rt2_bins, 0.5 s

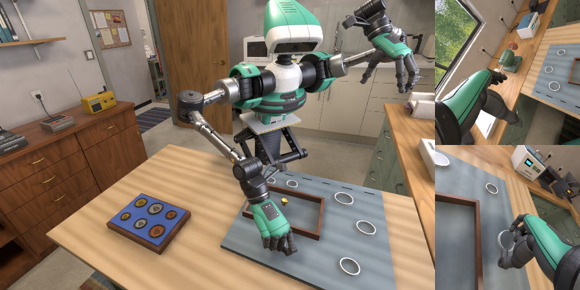R 601 -414 27, 0 0 -100, 100 9 0, 27, tips 17 18 107, 16 77 108, 7 43 69, -10 40 61, -21 40 56. L 493 27 362, 0 0 -100, -100 0 0, 96, tips 15 12 123, 21 -106 124, 4 -106 125, -13 -107 122, -28 -104 102. Base. Camera 905 -671 564, -81 31 -49, 39 92 -8

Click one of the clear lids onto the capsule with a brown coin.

0 83 60 144 128 128 128 221 128 127 128 128 128 128 128 128 126 128 128 127 128 128 127 128 128 128 128 128 128 0 128 128 128 128 128 128 128 128 128 128 128 128 128 128 128 128 128 128
